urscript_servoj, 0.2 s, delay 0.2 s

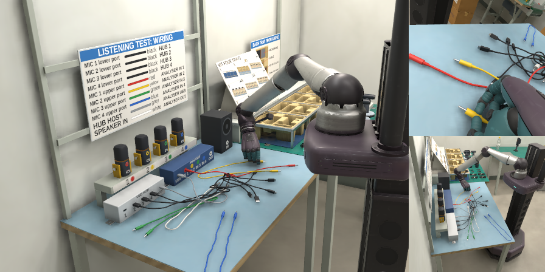R joints 67 88 35 52 -28 85 -138, 356 -365 -1, -17 -4 -99, -22 98 0, 0, tips 18 37 105, 19 54 107, 6 44 68, -10 40 60, -21 40 55. Torso joints 774. Base. Camera 123 1210 729, 26 -90 -35, -96 -27 -4
servoj([1.1732, 1.5398, 0.6163, 0.9144, -0.4888, 1.4786, -2.4171])
rq_move(255)
set_thumb([0.018, 0.037, 0.105])
set_index([0.019, 0.054, 0.107])
set_middle([0.006, 0.044, 0.068])
set_ring([-0.010, 0.040, 0.060])
set_little([-0.021, 0.040, 0.055])
set_torso([0.774])
set_base([0.000, 0.000, 0.0000])

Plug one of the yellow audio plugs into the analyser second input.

servoj([1.1910, 1.4652, 0.6272, 0.9772, -0.4723, 1.4973, -2.3988])
set_thumb([0.020, 0.052, 0.096])
set_index([0.023, 0.039, 0.097])
set_middle([0.006, 0.044, 0.063])
set_ring([-0.010, 0.041, 0.057])
set_little([-0.021, 0.041, 0.051])
